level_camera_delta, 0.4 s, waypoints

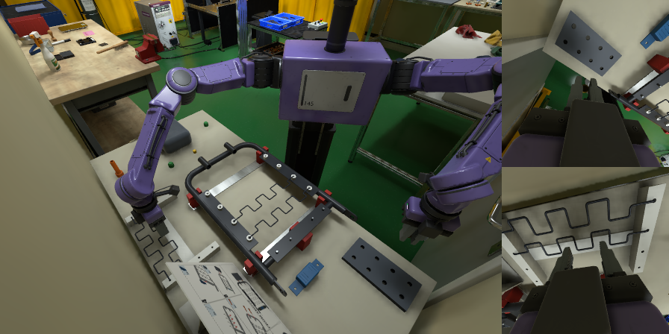R -314 686 390, 0 100 0, -66 0 75, 53. L 395 568 286, 0 100 0, -92 0 40, 15. Base. Camera 750, -1 73 69, 100 2 0

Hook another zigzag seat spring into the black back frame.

R502531498500499501500 L500500500500500500485 B500500500
